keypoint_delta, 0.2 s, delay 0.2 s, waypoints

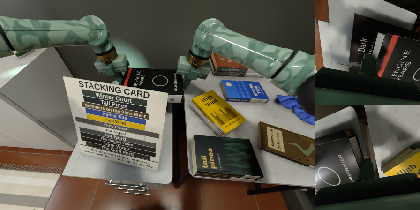R 110 376 395, -18 98 2, 98 18 -9, 0. L -150 378 416, 19 98 -1, 98 -19 -8, 0. Base. Head 9 52. Camera 1191, 0 78 62, 100 0 0

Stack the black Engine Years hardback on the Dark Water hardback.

R444528525493499503493500504 L460529520503500501504500500 B500500500 E497500
